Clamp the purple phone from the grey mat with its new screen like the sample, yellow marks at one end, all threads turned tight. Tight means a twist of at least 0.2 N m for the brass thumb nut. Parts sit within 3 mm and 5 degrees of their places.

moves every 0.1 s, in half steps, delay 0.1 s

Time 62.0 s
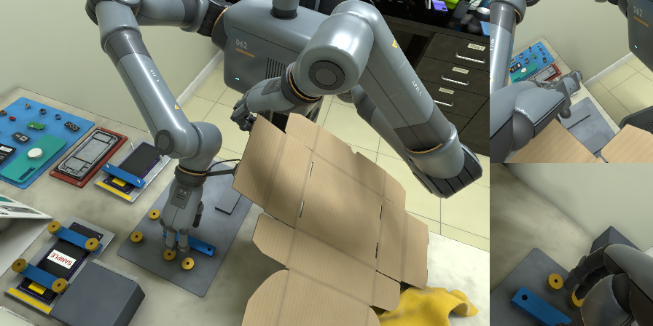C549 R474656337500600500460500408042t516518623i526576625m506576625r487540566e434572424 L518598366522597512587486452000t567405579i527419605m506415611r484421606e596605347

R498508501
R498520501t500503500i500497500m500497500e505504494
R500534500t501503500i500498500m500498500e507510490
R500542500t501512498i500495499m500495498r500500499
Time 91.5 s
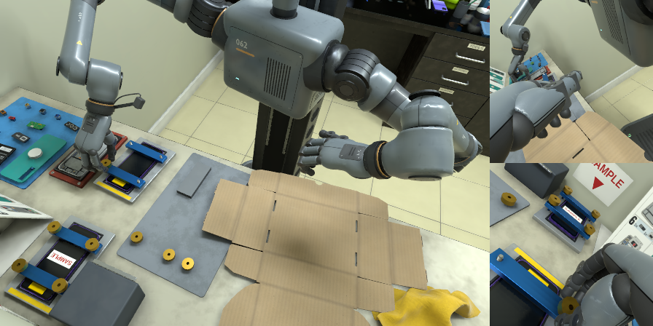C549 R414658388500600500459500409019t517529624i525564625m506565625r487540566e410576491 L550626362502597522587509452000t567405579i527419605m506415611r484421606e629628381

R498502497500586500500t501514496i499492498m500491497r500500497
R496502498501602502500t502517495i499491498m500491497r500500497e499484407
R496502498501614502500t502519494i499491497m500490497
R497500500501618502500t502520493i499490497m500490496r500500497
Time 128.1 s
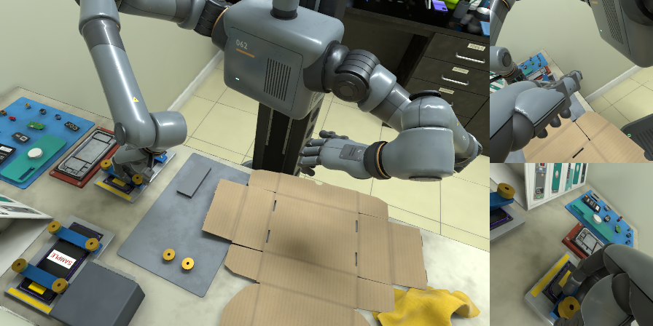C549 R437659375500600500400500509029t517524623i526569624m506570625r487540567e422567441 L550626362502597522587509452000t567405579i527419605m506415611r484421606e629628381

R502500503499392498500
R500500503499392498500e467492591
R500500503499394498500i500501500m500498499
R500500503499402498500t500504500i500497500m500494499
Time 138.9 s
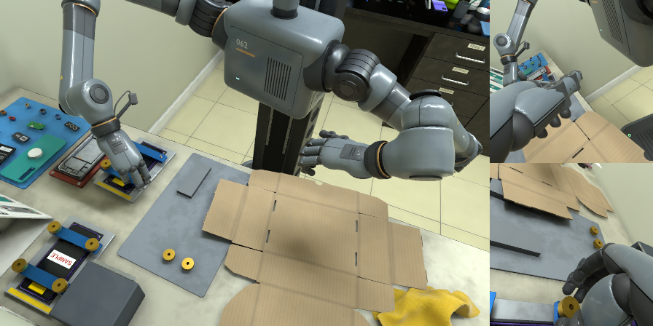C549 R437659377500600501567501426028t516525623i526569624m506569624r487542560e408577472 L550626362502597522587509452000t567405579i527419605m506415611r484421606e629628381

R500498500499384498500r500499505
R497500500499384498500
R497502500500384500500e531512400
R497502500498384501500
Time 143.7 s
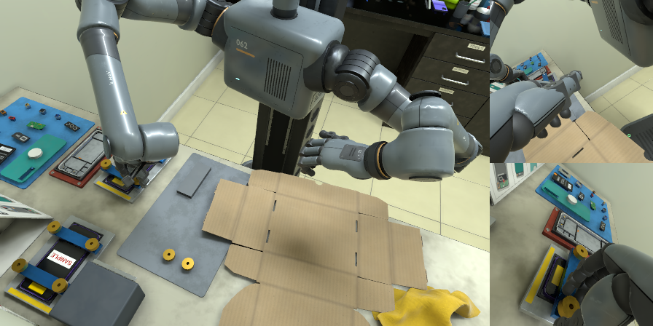C549 R437659376500600500412500548028t517524624i526569625m506570625r487541567e425571433 L550626362502597523587509452000t567405579i527419605m506415611r484421606e629628381

R503500500500386500500t500505500i499494500m500494500e474468569
R501500502500398500500t500505500i499494500m500494500
R501498502500440500500t499500500i500498500m500499500
R500500500500490500500t500507498i500497499m500496498r500500499
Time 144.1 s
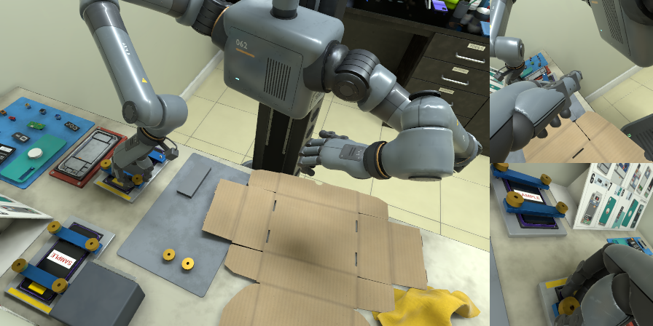C549 R437659375500600500406500467020t517528624i525564625m506566625r487541567e420565448 L550626362502597522587509452000t567405579i527419605m506415611r484421606e629628381

R499502498500542500500t501515495i499493497m500493496r500500497
R499502498500578500500
R499500498501590502500r500500497e528516437
R498500501501592502500t502516495i500494498m500492497r500500497
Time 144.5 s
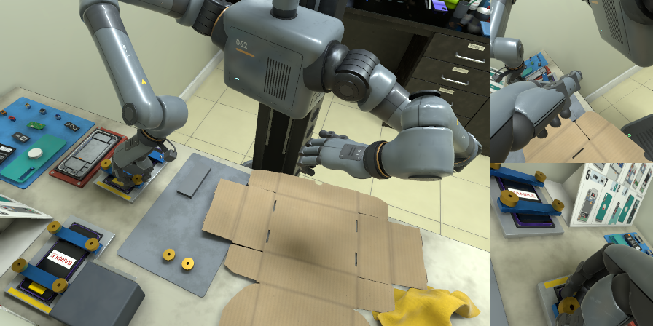C549 R437659375500600500401500488018t517530623i525562624m506565624r487541564e421566443 L550626362502597522587509452000t567405579i527419605m506415611r484421606e629628381

R498500501500594500500t502517495i499492498m500491497r500500497
R498500501500594500500t503518494m500490496r500500497
R500498503501592502500r500500497
R500498503501582502500
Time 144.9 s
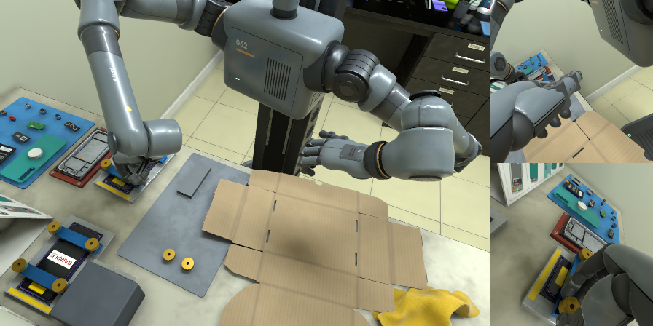C549 R436659375500600499417500556017t517530623i525563624m506565624r487541561e425572433 L550626362502597522587509452000t567405579i527419605m506415611r484421606e629628381

R500500503500548500500i499491497r500501498
hold
R500498503500502500500t501514496i499493498m500492497r500501498
Rt501517495i499492497m500491497r500501498
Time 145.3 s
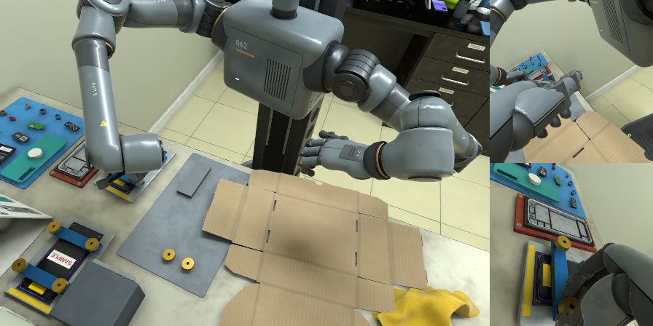C549 R436659376500600500444500583017t518530623i525563624m506565624r487541558e426577430 L550626362503597522587509452000t567405579i527419605m506415611r484421606e629628381

Rt501518494r500501499
R501498502500504500500t502523492i499489497m500489496
R500498503500526500500t503530488i499486495m500485494e502504496
R500500503500548500500t504532486i499485494m500484493
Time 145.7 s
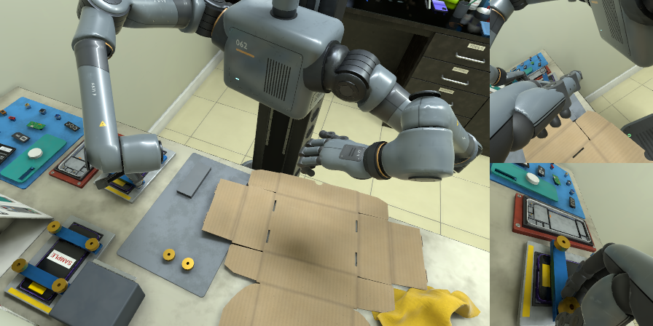C549 R436659376500600500446500584017t517530623i525562624m506565624r486543556e426577429 L550626362502597522587509452000t567405579i527419605m506415611r484421606e629628381

R500500503500558500500i499484494m500483493
R501498504500560500500t503531487i499485495m500484493
R501498504500562500500t503529488
R501498504500556500500t503525491i499488496m500487495
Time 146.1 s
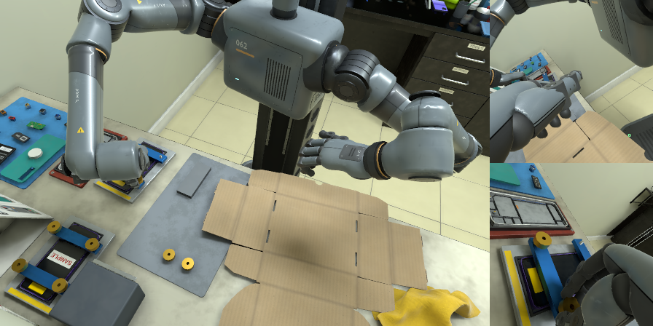C549 R436659376500600500484500599016t517531623i525562624m506564624r486543557e425581429 L550626362502597522587509452000t567405579i527419605m506415611r484421606e629628381

R500498503500532500500
R500498503500510500500t503523492i499490496m500488495
Rt503521493i499491497m500489496
Rt502519494i499492497m500490496
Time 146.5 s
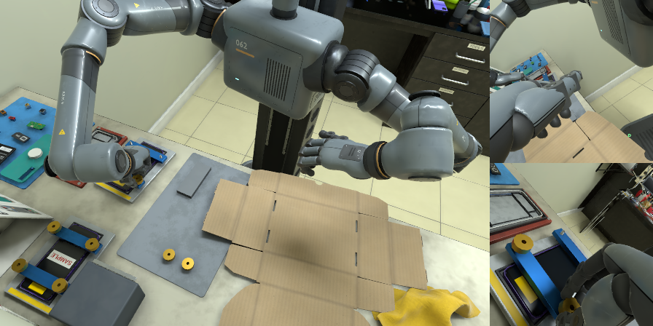C549 R436659376500600500511500599016t517530623i525561624m506564625r486543557e423584430 L550626362502597522587509452000t567405579i527419605m506415611r484421606e629628381

R501500502500506500500t502518495i499493498
R501500502500528500500m500491497
R500500503500550500500t503519494m500491496
R500500503500558500500t502517495i499493498m500492497
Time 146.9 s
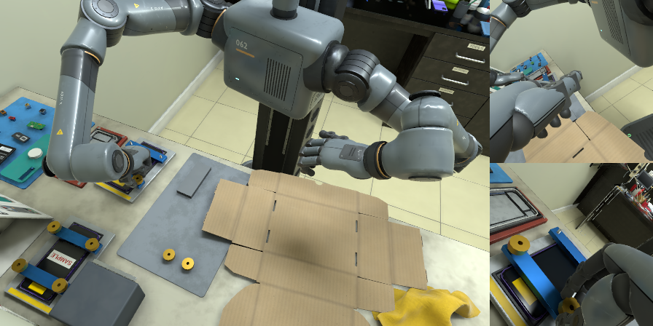C549 R436659377500600500525500597017t517530623i525562624m506565625r486543557e421586432 L550626362502597522587509452000t567405579i527419605m506415611r484421606e629628381

R500500503500560500500t502514496i500495498m500493497e481504524
R501500504500562500500t503516495i499493498m500491497
R500500503500556500500t503515496i500494498m500492497
R501500502500532500500t504518494i499493497m500490496
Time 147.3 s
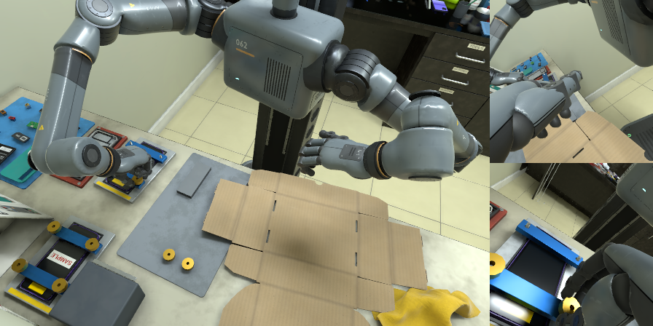C549 R436659377500600500561500579017t516530623i525562624m506565625r486543557e418586436 L550626362502597522587509452000t567405579i527419605m506415611r484421606e629628381

R501500502500510500500t504521493i499492497m500489495
Rt505522492i499491497m500488495
Rt505524491i499490497m500487495
Rt505526491i499489497
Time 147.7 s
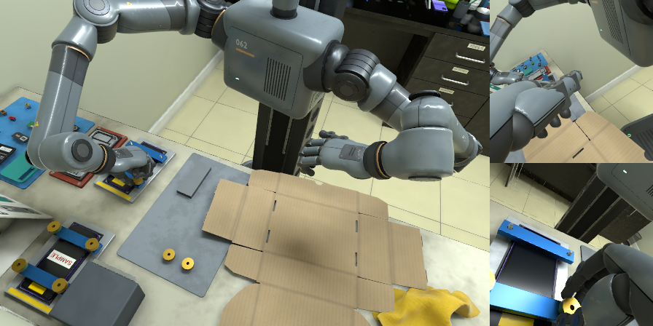C549 R436659377500600500572500569017t516530623i525561624m506565625r486543557e416587438 L550626362502597522587509452000t567405579i527419605m506415611r484421606e629628381

hold
R501500502500514500500
R501500502500538500500t505524491i499490496
R501500502500552500500t504521493i499491497m500489496
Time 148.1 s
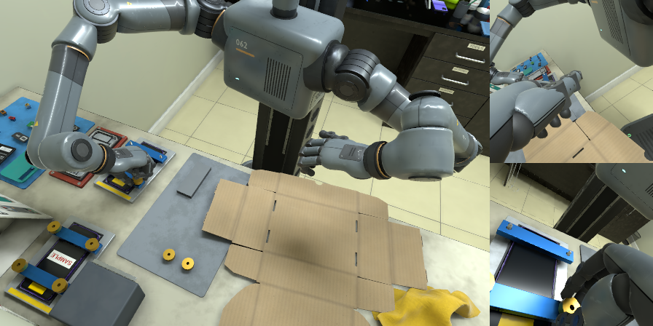C549 R436659377500600500575500566016t516530623i525561624m506565625r486543557e416587439 L550626362502597522587509452000t567405579i527419605m506415611r484421606e629628381

R501500502500556500500t504520493i499492497
R501500502500542500500t504519494i499493498m500490496
hold
Rt506518495i499494498
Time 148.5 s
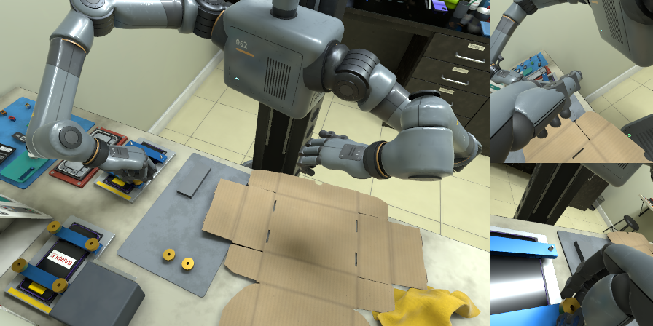C549 R436659377500600500594500535017t515530623i525561624m506565625r486543557e412587447 L550626362502597522587509452000t567405579i527419605m506415611r484421606e629628381

hold
Rm500490496
R498500501500516500500
R500500500500538500500
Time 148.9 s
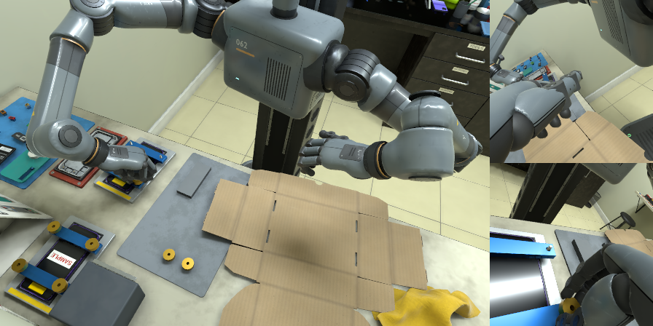C549 R436659377500600500594500534017t516529623i525561624m506565625r486543557e412587447 L550626362502597522587509452000t567405579i527419605m506415611r484421606e629628381

R500500500500552500500
R500500500500556500500e487488544
R500500500500542500500
hold
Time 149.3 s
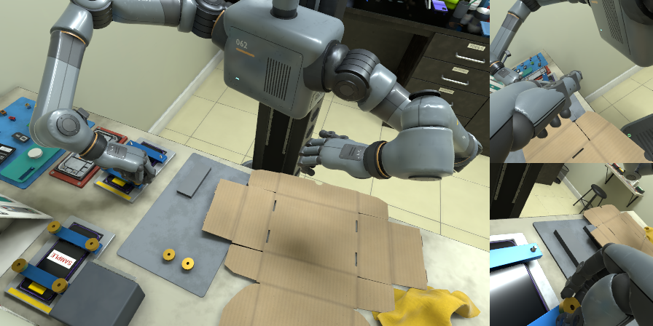C549 R436659378500600500600500497017t516530623i525561624m506566625r486543557e409585456 L550626362502597522587509452000t567405579i527419605m506415611r484421606e629628381

Rt506519494m500488496
hold
R499500498500502500500
R500500500500516500500
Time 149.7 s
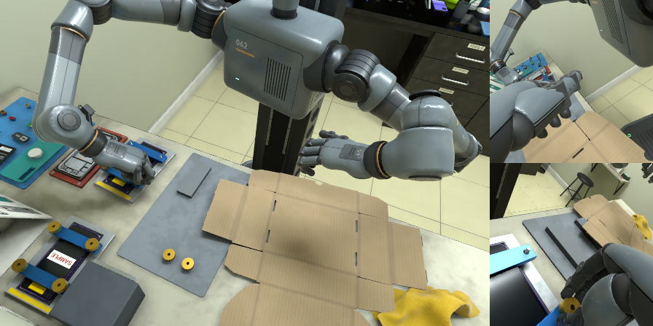C549 R436659378500600500600500494017t516530623i525561624m506566625r486543557e409585457 L550626362502597522587509452000t567405579i527419605m506415611r484421606e629628381

R502502499500534500500
R502502499500546500500
R500500500500550500500
R499500498500538500500
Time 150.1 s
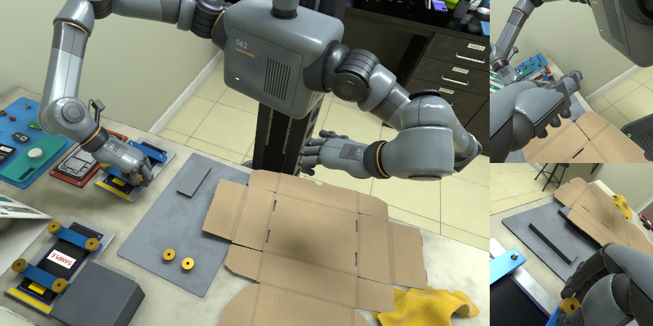C549 R436659378500600500595500468017t515530623i525561624m506566625r486543557e408584462 L550626362502597522587509452000t567405579i527419605m506415611r484421606e629628381

Rt508519494
hold
Rt503516495m500488495
R498500497
R498500497500516500500t500515495m500487495
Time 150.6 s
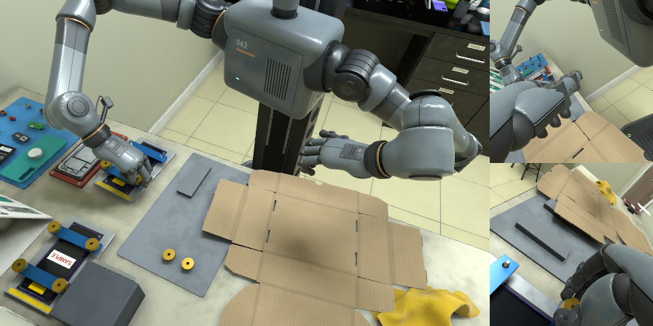C549 R437660378501600500590500457014t521533623i525560624m506566625r486543557e407583466 L550626362502597522587509452000t567405579i527419605m506415611r484421606e629628381

R499500496501538502500
R498500494500536503500t499516495i500494499m500487495
R498500497498518501500
Ri500497499
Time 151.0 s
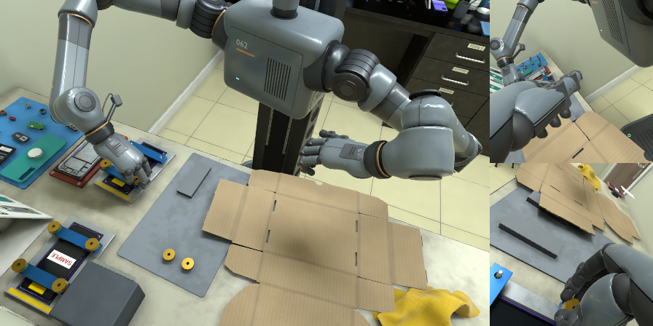C549 R437659378500600500581500441013t519532623i525558624m506566625r486543557e407581470 L550626362502597522587509452000t567405579i527419605m506415611r484421606e629628381

Rt501515495i500499499m500489496
Rt501512497i500500499m500491497
Rt500506499i500499500m500495499
Rt500499500i500499500m500499500
Ri500500501m500501500
Rt500499499i500502500m500501499
Rt500498500i500503500m500502500
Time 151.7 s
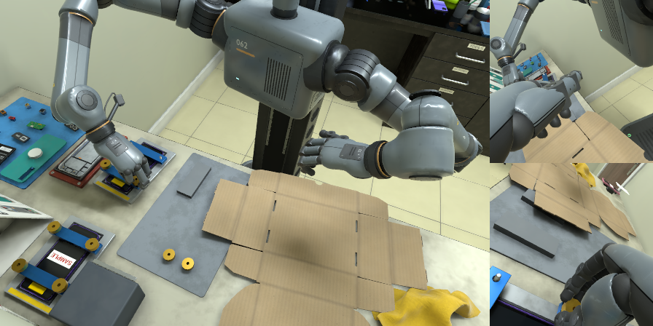C549 R437659378500600500579500439016t518530624i525558624m506567626r486543557e407581470 L550626362502597522587509452000t567405579i527419605m506415611r484421606e629628381

Rt500497500i500504500m500503500
Rt499492500i501513500m500507499r500499504
Ri501514500m500505499r500499505
Rt499495500i501511500m500501499r500499505
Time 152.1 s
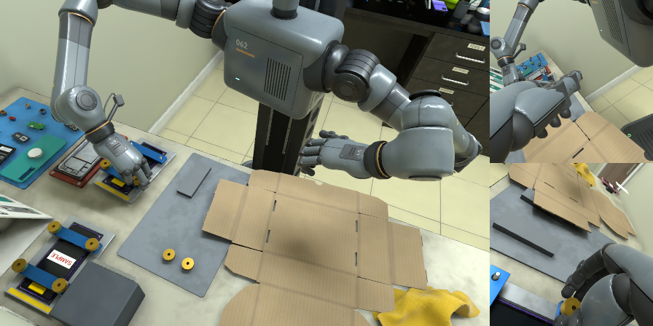C549 R437660377500600500579500439028t518525623i525567624m506572625r487542559e407581470 L550626362502597522587509452000t567405579i527419605m506415611r484421606e629628381

Ri500503500r500499505
Ri500499500m500498500r500499505
hold
hold
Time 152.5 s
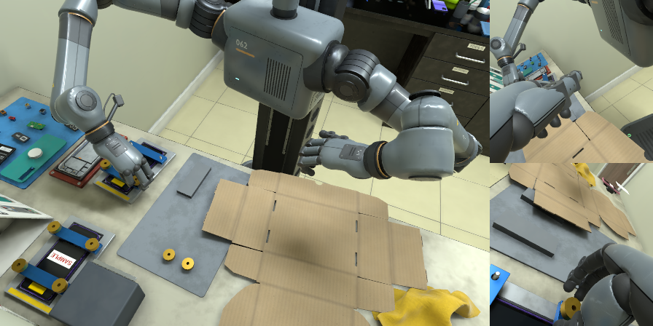C549 R437660377500600500579500439034t517522623i526572624m506572624r487540566e407581470 L550626362502597522587509452000t567405579i527419605m506415611r484421606e629628381

R500482500i500499501r500500501
R500464497500494500500t499496500i500503501m500504500
R506452488500470500500i500504500
R514452475500442500500m500504500e510496436
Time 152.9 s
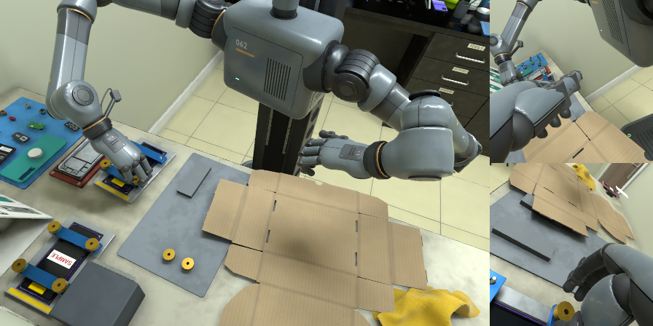C549 R437654377500600500582500443037t517520623i526574625m506573624r487540566e407580471 L550626362502597522587509452000t567405579i527419605m506415611r484421606e629628381

R518468464500418500500e518504403
R522488459500406500500t500499500
R525498459502402499500
R524500462500402500500
